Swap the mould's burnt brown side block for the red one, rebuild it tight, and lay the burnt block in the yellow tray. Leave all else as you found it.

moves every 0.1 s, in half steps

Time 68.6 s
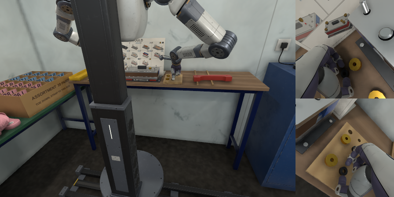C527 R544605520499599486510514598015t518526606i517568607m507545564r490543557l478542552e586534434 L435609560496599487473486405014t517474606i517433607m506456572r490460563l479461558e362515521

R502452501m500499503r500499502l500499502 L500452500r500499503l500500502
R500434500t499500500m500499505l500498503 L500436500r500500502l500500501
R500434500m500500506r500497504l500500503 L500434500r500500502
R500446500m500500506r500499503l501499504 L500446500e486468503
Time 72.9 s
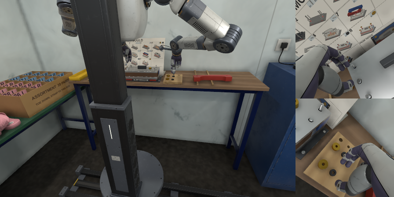C527 R544590520499599486510514598038t515521624i524574625m506574625r490540565l478539560e591528435 L461574552499600498478498403028t515474624i524431625m506433625r490460565l478461559e371509530

L570500478504498499500t500494499i500504499m500503499r500500499l500500499
Rt500499500 L570500478505498498500t500501500i500500501m500499500r500500501l500500501
L570502478505496498500i500499500
L570502478505496498500
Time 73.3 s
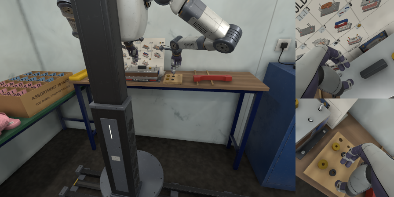C527 R544590520499599486510514598040t515519624i524574625m506574625r490540566l478539560e591528435 L475574548500600502480502402027t515474624i524432625m506432625r490460566l478461560e385515534

L570502478506498500500e576520513
L567506480506498500500e574520508
L550522484e555520501
L529538489e532524493
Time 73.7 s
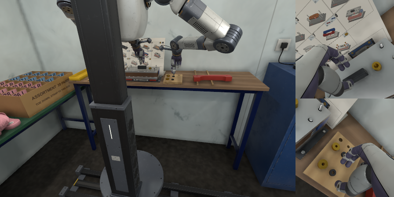C527 R544590520499599486510514599040t515519624i524574625m506574625r490540566l478539560e591528435 L486576544500600505481505402028t515475624i524432625m506432625r490460566l478461560e399519536

L512542496e513520492
L503536499501500498500e505516491
L500528500
L500520500
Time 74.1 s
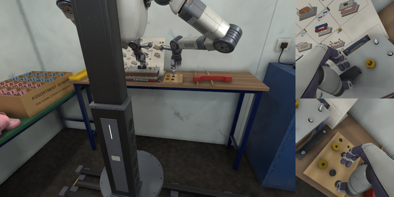C527 R544590520499599486510514599040t515519624i524574625m506574625r490540566l478539560e591528435 L487583544501600505481505402028t515475624i524432625m506432625r490460566l478461560e401523534

L500512500
hold
hold
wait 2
Lt500496500i500504500m500504500
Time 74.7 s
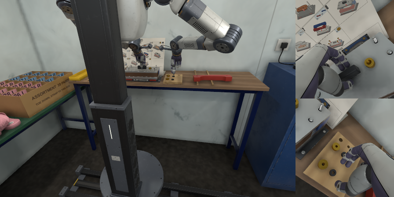C527 R544590520499599486510514599040t515519624i524574625m506574625r490540566l478539560e591528435 L487584544501600505481505402028t515475624i524432625m506432625r490460566l478461560e401523533

hold
Lt500496500i500504500m500505500
Lt500497500i500504500m500505500
Lt500497500i500504500m500505500
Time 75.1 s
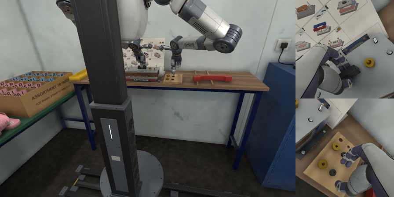C527 R544590520499599486510514599040t515519624i524574625m506574625r490540566l478539560e591528435 L487584544501600505481505402018t515470624i524437625m506438625r490460566l478461560e401523533

Lt500497500i500504500m500505500
Lt500501500i500504500m500505500
Li500504500m500499500
Li500505500m500499499
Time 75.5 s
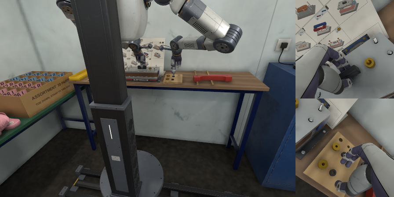C527 R544590520499599486510514598040t515519624i524574625m506574625r490540566l478539560e591528435 L487584544501600505481505402015t515471624i524441625m506441626r490460566l478461560e401523533

Lt500493498i499502499m500505498
Lt502478493i498509496m499512495r500500498l501500498
L501502498t503467486i497515493m499517492r500500497
L501498498t504465484i497517492m498518491r500500497l501500497
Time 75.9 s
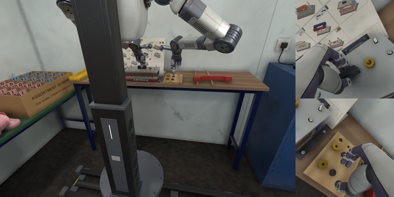C527 R544590520499599486510514598040t515519624i524574625m506574625r490540566l478539560e591528435 L487584544501600505481505402010t515468624i524442625m507442625r490460564l479461558e401523533

L500486500r500500497
L503474499r500500497l501500497
L503460499m495518490r500500497
L503450499i496516493r500500497l500500498
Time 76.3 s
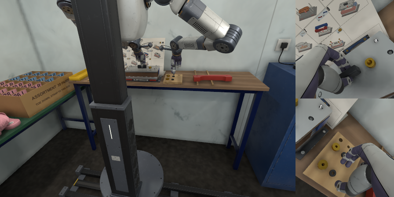C527 R544590520499599486510514598040t515519624i524574625m506574625r490540566l478539560e591528435 L487582544501600505481505402010t516468624i525443625m507443625r490460561l479461555e401523534

L501450498t504465483r500499497l500500498e500476513
L501446498
L503448499r500499498l500499498
L505454498
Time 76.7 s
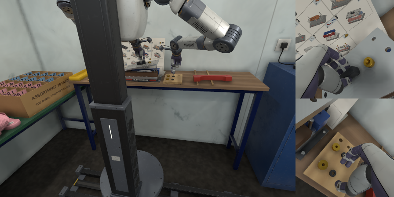C527 R544590520499599486510514598040t515519624i524574625m506574625r490540566l478539560e591528435 L487574544501600505481505402010t514468624i524443625m500443625r490459558l479460553e400519536

L504466499
Lm505518490r499499499l500499499
L498494499
Lt501470485i496518493m503514493r500499499l500499499
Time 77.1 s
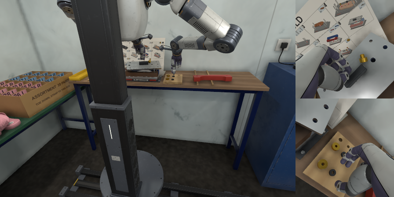C527 R544590520499599486510514598040t515519624i524574625m506574625r490540566l478539560e591528435 L488569544501600505481506402000t517450618i524446624m505457618r490458556l478459551e401517537

L496510499t503483491m500504499r500498499
Lt498511507i500501502m501491508r500502510l501502508
Lt498510506i500502501
Lt497507505i500505500m501492506
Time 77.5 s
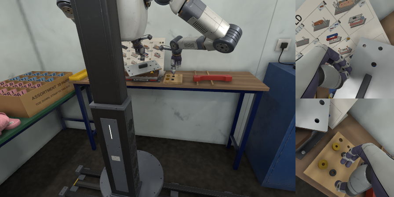C527 R544590520499599486510514598040t515519624i524574625m506574625r490540566l478539560e591528435 L487570544501600505481505402000t517454622i524445626m506455622r490460564l479461557e401518536

L500500500t498502501i499505498m500497502
Lt500487494i497512495m500504498r500499498l500500499
Lt499495498i498508497m500501500r500500497l501500497
Lt498503501i499504499m500496502r500500497
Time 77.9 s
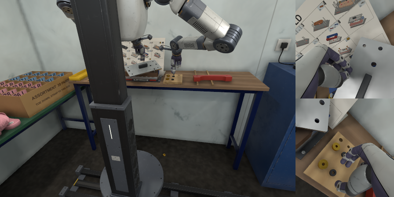C527 R544590520499599486510514599040t515519624i524574625m506574625r490540566l478539560e591528435 L487570544501600505481505402000t517453622i525447626m506456622r490460564l479461558e401518536

Lr500500497l501500498
Lr500500497l500500498
Lm500496502r500499498l500499498
hold
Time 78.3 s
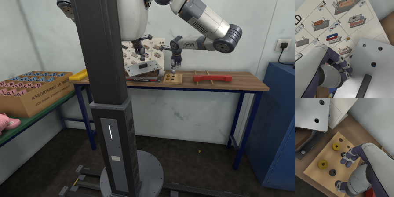C527 R544590520499599486510514599040t515519624i524574625m506574625r490540566l478539560e591528435 L487570544501600505481505402000t517454622i525446626m505455623r490460561l479460555e401518536

Lt499503500i499503499
Lm500496502
hold
hold
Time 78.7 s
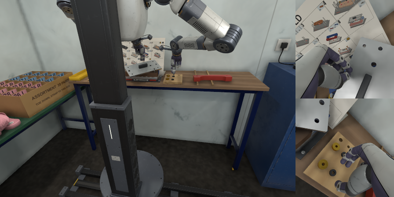C527 R544590520499599486510514599040t515519624i524574625m506574625r490540566l478539560e591528435 L487570544501600505481505402000t517455622i525447626m505455623r490459561l479460554e401518536

hold
hold
Ll500500501
hold
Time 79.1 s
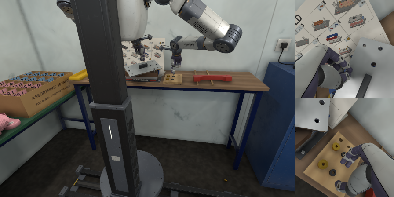C527 R544590520499599486510514599040t515519624i524574625m506574625r490540566l478539560e591528435 L487570544501600505481505402000t517455622i525447626m505454623r490459561l479460554e401518536

hold
hold
hold
hold
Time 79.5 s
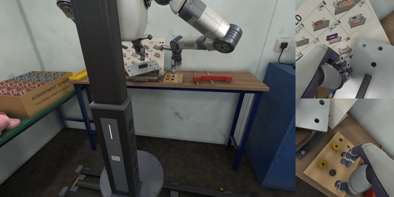C527 R544590520499599486510514599040t515519624i524574625m506574625r490540566l478539560e591528435 L487570544501600505481505402000t517455622i525447626m505454623r490459561l479460555e401518536

Lm499496502
hold
hold
Li499503499m500498501
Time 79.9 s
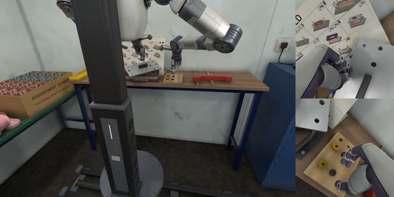C527 R544590520499599486510514599040t515519624i524574625m506574625r490540566l478539560e591528435 L487570544501600505481505402000t516456622i525447626m504452624r490459561l479460555e401518536

Lt500501500
hold
L501500496503496499500t500504501i500499500m500497501r500500501
L501500492506490500500t500512502i500491501m500488502r500500502l500500502
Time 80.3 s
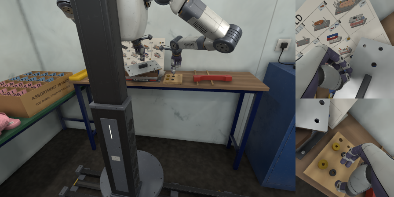C527 R544590520499599486510514598040t515519624i524574625m506574625r490540566l478539560e591528435 L487570544501600506483506402000t516458623i524447626m505449625r490459561l479460555e401518536

L504500484511482500500t500519502i500484500m501481501r500502503l500500503
L505500481513476498500t500517501i500484500m501482500r500501503l500500502
L504502476518470498500t499510500r500500502l500500502
L504504476518468498500r500500502
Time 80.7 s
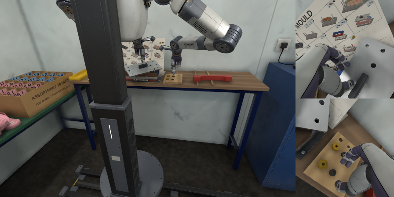C527 R544590520499599486510514598040t515519624i524574625m506574625r490540566l478539560e591528435 L488570540500599516500516401032t516476624i524430626m505430626r490460565l478460558e407523534

L506504479517472500500t499501500i499499499m501499499r500500502l500501501
L507504481513478498500m501500500e546506496
L515504478508484496500l501501501e571434532
L505504485509480499500e597372554
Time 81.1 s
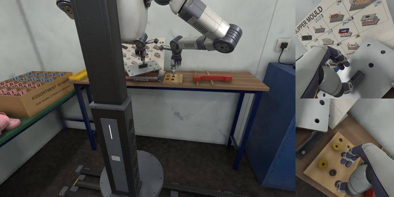C527 R544590520499599486510514599040t515519624i524574625m506574625r490540566l478539560e591528435 L490571536500597524515524404033t515477624i523430625m506429625r490460566l479461560e418523534

L500506489515474501500e613370539
L497510486516468502500e617396511
L501510479515468501500e610426489
L502508482515470501500e597444480
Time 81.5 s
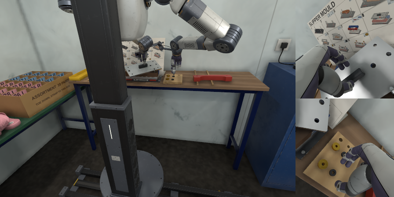C527 R544590520499599486510514598040t515519624i524574625m506574625r490540566l478539560e591528435 L489573533493594534534534412033t515477624i523430625m506429625r490460566l479461560e440501538

L503506486513478500500e570468478
L503504492509486499500e542484483
L501502496503492499500e521494490
hold
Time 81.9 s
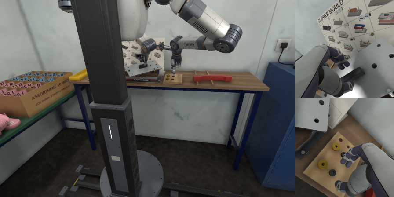C527 R544590520499599486510514599040t515519624i524574625m506574625r490540566l478539560e591528435 L490574532490592538542539418033t515477624i523430625m506429625r490460566l479461560e450497535

hold
hold
L498516506e491516501
L496530511e483534500
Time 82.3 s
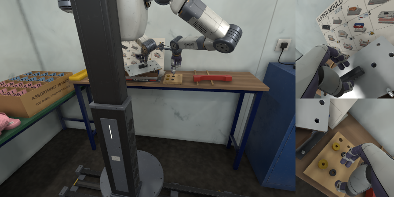C527 R544590520499599486510514599040t515519624i524574625m506574625r490540566l478539560e591528435 L490575533490592538542538418033t515477624i523430625m506429625r490460566l479461560e450497535

L495534513e481538499
L497524509e485526499
L499514504e492514499
Le496504501
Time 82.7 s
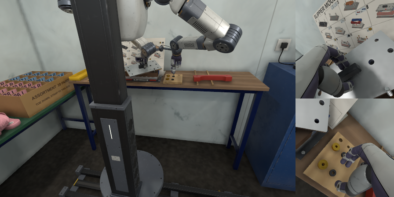C527 R544590520499599486510514599040t515519624i524574625m506574625r490540566l478539560e591528435 L489580534490592538542538418033t515477624i523430625m506429625r490460566l479461560e447503535

hold
Lt500496501i500504501m500505500
hold
Lt500495500i500505500m500506500
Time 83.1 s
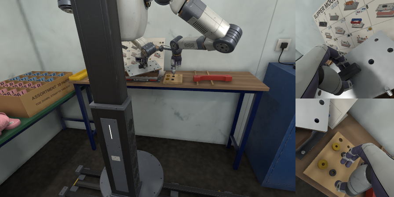C527 R544590520499599486510514599040t515519624i524574625m506574625r490540566l478539560e591528435 L489580534490592538542538417026t515474625i523433626m506434626r490460566l479461560e447503535

Lt500494500i500507500m500506500
Lt500494500i500507500m500506500
Lt500495500i500506500m500506500
Lt500494499i500502499m500501499
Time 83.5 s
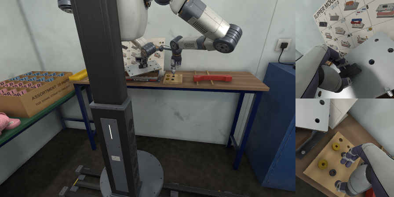C527 R544590520499599486510514598040t515519624i524574625m506574625r490540566l478539560e591528435 L489580534490592538542538418014t515468625i524439626m507439626r490460566l479461560e447503535

Lt500497499
Lt501488496i499508497m499507497r500499498l500500499
Lt502478492i498514496m499513495r500500497l500500497
Lt503470487i497518494m499516493r500500497
Lr500500497l501500497
Lt503470486r500500497
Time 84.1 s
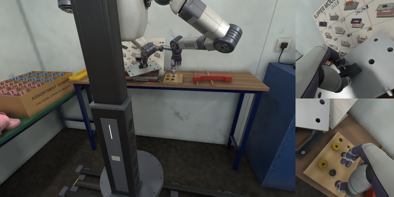C527 R544590520499599486510514598040t515519624i524574625m506574625r490540566l478539560e591528435 L489580534491592538542538417010t516466624i524441626m506441625r490460563l479461557e447503535

Lr500500497l501499498
Lr500500497l500500498
hold
Lr500499497l500500498
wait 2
Lr499499499l500499499
hold
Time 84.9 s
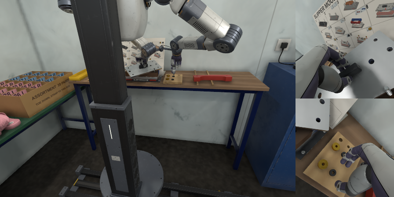C527 R544590520499599486510514599040t515519624i524574625m506574625r490540566l478539560e591528435 L489580534491592538542538418010t516466624i524441626m506441625r490459557l479459552e447503535

hold
L498490499t503468485i497517492r500499499l500499499
L497480501
L499476502497502501500
L499474502496504501500
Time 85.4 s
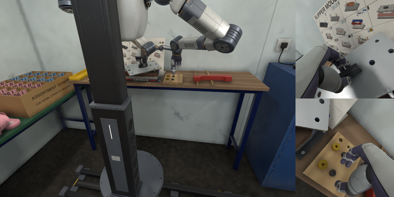C527 R544590520499599486510514598040t515519624i524574625m506574625r490540566l478539560e591528435 L489578535490592537541538417010t515467624i525442625m506442625r490458556l478459551e446502535

L500470500492508499500e476486515
L497466501490512498500e465484519
L495468507486514497500e454488522
L494472511484516498500e445490523
